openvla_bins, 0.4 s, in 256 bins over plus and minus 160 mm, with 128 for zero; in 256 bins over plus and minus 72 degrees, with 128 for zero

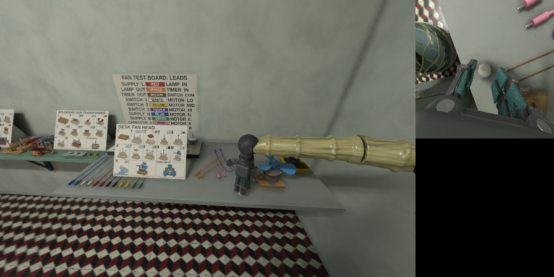R 165 231 668, 0 89 46, 55 -38 74, 42. Base. Camera 559, 0 -89 -46

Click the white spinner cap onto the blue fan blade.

128 144 136 129 128 128 96 128 128 128
